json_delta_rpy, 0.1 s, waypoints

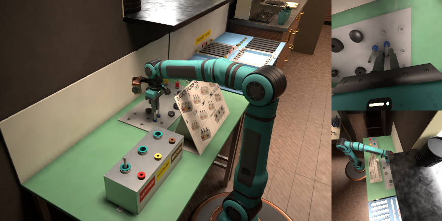R 617 -138 890, 0 0 -100, -1 100 0, 15. Base. Camera -27 892 1666, 41 -73 -54, -86 -51 3

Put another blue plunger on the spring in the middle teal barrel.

{"arm": {"position": {"x": 0.4, "y": 0.3, "z": 0.0}, "rotation": {"roll": 0.1, "pitch": -0.3, "yaw": 0.5}, "grip": 0.00}, "base": {"forward": 0.0, "left": 0.2, "turn_left": 0.0}}
